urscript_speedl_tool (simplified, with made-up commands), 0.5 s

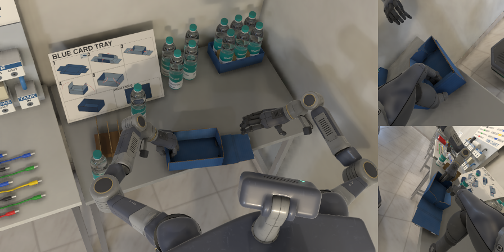R 379 1489 941, -17 99 -1, -98 -17 -11, 96, tips 16 -37 105, 21 130 107, 4 130 108, -12 131 105, -31 125 83. L 22 1601 905, 4 100 0, -99 4 -10, 4, tips 16 -37 124, 24 -56 124, 7 -56 124, -10 -43 56, -22 -41 51. Base. Camera 1635, 6 84 54, 100 -7 0

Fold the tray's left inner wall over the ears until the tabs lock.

right: speedl(in_tool([0.000, 0.000, 0.000, 0.00, 0.00, 0.00]), a=5)
right: rq_move(0)
right: set_thumb([0.000, 0.000, 0.000])
right: set_index([0.000, 0.000, 0.000])
right: set_middle([0.000, 0.000, 0.000])
right: set_ring([0.000, 0.000, 0.000])
right: set_little([0.000, 0.000, 0.000])
left: speedl(in_tool([0.000, 0.001, 0.000, 0.00, -0.01, 0.00]), a=5)
left: rq_move(255)
left: set_thumb([0.000, 0.000, 0.000])
left: set_index([0.000, 0.000, 0.000])
left: set_middle([0.000, 0.000, 0.000])
left: set_ring([0.000, 0.000, 0.000])
left: set_little([0.000, 0.000, 0.000])
set_base([0.000, 0.000, 0.000])
